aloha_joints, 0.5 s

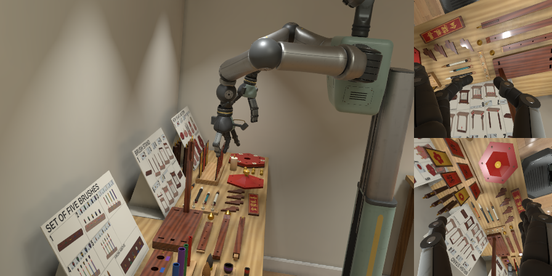R joints 116 52 -122 123 -68 -2 -3, 484 -262 361, 17 1 -99, -93 34 -16, 126, tips 0 -75 145, 23 74 147, 0 74 147, -23 74 147. L joints 94 30 -109 99 -69 3 48, 518 127 281, -1 -7 -100, 35 94 -7, 36, tips 0 28 145, 23 -99 132, 0 -25 147, -23 -101 131. Torso joints 931. Base. Camera 366 1711 743, 13 -96 -25, -98 -16 9
[1.640, 0.524, -1.906, 1.727, -1.206, 0.046, 0.843, 0.28, 0.000, 0.028, 0.145, 0.023, -0.099, 0.132, 0.000, -0.025, 0.147, -0.023, -0.101, 0.131, 2.020, 0.910, -2.138, 2.145, -1.184, -0.040, -0.048, 1.00, 0.000, -0.075, 0.145, 0.023, 0.074, 0.147, 0.000, 0.074, 0.147, -0.023, 0.074, 0.147, 0.931, 0.000, 0.000, 0.000]

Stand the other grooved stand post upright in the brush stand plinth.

[1.490, 0.621, -1.892, 1.817, -1.187, -0.132, 1.534, 0.28, 0.000, 0.028, 0.145, 0.023, -0.103, 0.129, 0.000, -0.026, 0.147, -0.023, -0.103, 0.129, 2.022, 0.910, -2.136, 2.145, -1.186, -0.037, -0.047, 1.00, 0.000, -0.075, 0.145, 0.023, 0.074, 0.147, 0.000, 0.074, 0.147, -0.023, 0.074, 0.147, 0.930, 0.000, 0.000, 0.000]
